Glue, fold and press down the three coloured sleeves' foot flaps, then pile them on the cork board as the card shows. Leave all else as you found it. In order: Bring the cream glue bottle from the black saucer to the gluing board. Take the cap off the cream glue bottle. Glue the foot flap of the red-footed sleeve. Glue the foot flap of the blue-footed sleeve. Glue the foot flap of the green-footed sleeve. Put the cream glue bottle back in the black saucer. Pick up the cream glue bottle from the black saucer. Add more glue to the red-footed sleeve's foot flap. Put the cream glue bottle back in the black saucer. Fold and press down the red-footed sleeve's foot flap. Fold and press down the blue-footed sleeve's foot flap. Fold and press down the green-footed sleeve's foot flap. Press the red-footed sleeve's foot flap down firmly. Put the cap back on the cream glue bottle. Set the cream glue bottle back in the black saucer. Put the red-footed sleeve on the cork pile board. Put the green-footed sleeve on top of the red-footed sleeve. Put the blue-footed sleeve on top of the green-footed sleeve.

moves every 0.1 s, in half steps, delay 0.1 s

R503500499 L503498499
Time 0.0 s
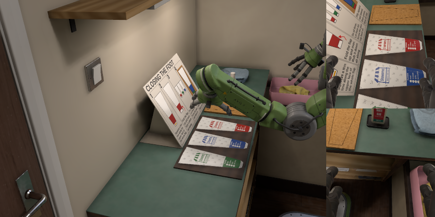C528 R648662631441576528529487595126t518426647i518574647m482574647r482426647e653635546 L537652539510574567595512472126t518574647i518426647m482426647r482574647e598638478

B495498500
B482495500
B468490500
R513498498 B459487500
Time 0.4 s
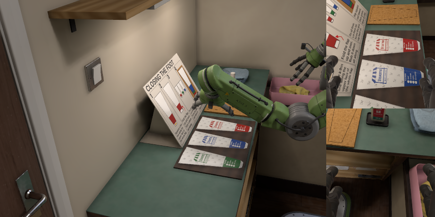C528 R657662630442576529529486595126t518426647i518574647m482574647r482426647e661635546 L546653538511573567595511472126t518574647i518426647m482426647r482574647e606638478

B458487500
L506496501 B467491500
B483495500
hold
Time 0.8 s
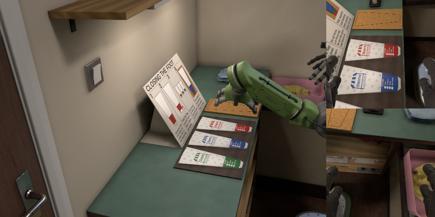C528 R673662630440575528529487595126t518426647i518574647m482574647r482426647e676635545 L563651538510574567595513472126t518574647i518426647m482426647r482574647e620638477

hold
hold
hold
hold
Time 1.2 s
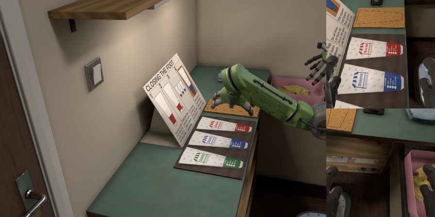C528 R668663630442576528529487595126t518426647i518574647m482574647r482426647e675635545 L557653538511573567595511472126t518574647i518426647m482426647r482574647e620638477

hold
hold
hold
hold
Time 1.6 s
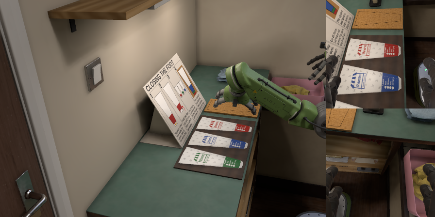C528 R671662630441576528529487595126t518426647i518574647m482574647r482426647e675635545 L560652538510574567595512472126t518574647i518426647m482426647r482574647e620638477

hold
hold
R499500502
R492500507501500503500
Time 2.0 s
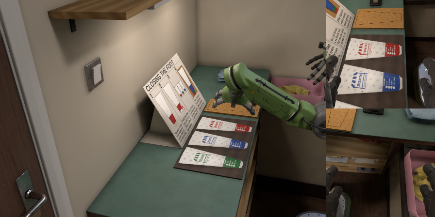C528 R669663630441575528529487595126t518426647i518574647m482574647r482426647e675635545 L559652538510574567595512472126t518574647i518426647m482426647r482574647e620638477

R483500511502500505500
R473502515501500507500
R467504518500498509500
R461504522501500510500e511502504
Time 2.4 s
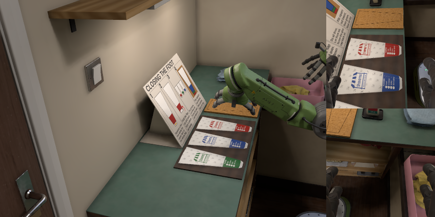C528 R664663633437573528529488595126t518426647i518574647m482574647r482426647e677636546 L559652538511574567595512472126t518574647i518426647m482426647r482574647e620638477

R454504525503500511500e512500502
R446504528503500511500e513502505
R438504530502500513500e517506507
R431506531504500514500e516506509
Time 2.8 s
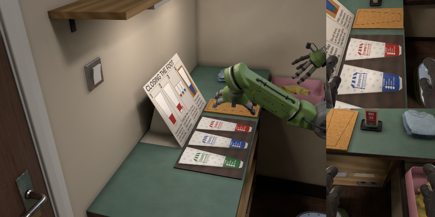C528 R651664640432567528530490595126t518426647i518574647m482574647r482426647e680637548 L559652538510574567595512472126t518574647i518426647m482426647r482574647e620638477

R422508530504502514500e516506509
R416508529507502513500e515506510
R409510528507502513500e515506515
R401512523508502514500e514506517
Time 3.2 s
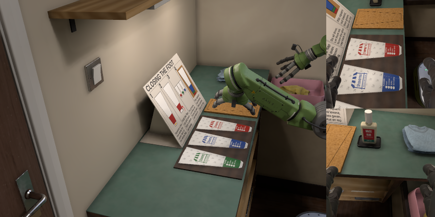C528 R629667647425559531531490594126t518426647i518574647m482574647r482426647e684638551 L559652538510574567595512472126t518574647i518426647m482426647r482574647e620638477

R395512518511500513500e511506517
R390512510511500513500e507506520
R384508503514500512500e505506521
R379508491516500513500e502506522
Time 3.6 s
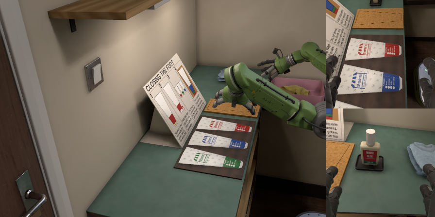C528 R603669650421549536532484593126t518426647i518574647m482574647r482426647e685639556 L559652538510574567595512472126t518574647i518426647m482426647r482574647e620638477

R376506478519500515500e497506521
R373500465521498516500
R373494449523496517500
R375490432523494520500
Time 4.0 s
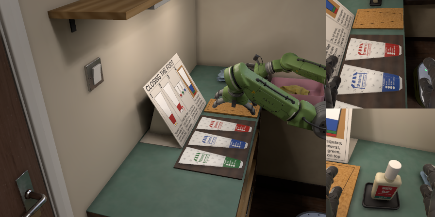C528 R575669641415534541533473591126t518426647i518574647m482574647r482426647e684641561 L559652538510574567595512472126t518574647i518426647m482426647r482574647e620639477

R385484419527494522500e481506515
R420484442535500519500e481504510
R460488481544510515500
R486490501548516513500
